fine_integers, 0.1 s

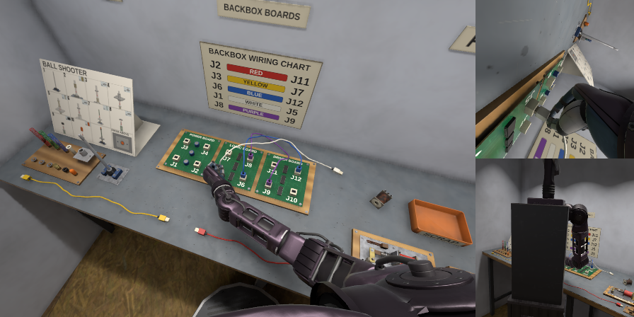R 555 -32 887, 83 -46 -33, 48 88 -1, 0, tips 11 33 103, 14 47 105, 5 37 59, -8 34 53, -18 33 48. Base. Camera 120 -15 1525, 58 -11 -81, -19 -98 0
55539,-3218,88651,4734,18602,-3496,0,1143,3306,10311,1351,4694,10519,520,3709,5944,-816,3357,5324,-1766,3301,4792,0,0,0

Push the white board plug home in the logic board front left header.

55293,-3638,87185,4737,18684,-3565,0,1476,4785,9747,1651,2994,9819,520,3709,5644,-819,3360,5130,-1766,3301,4592,1,6,-2
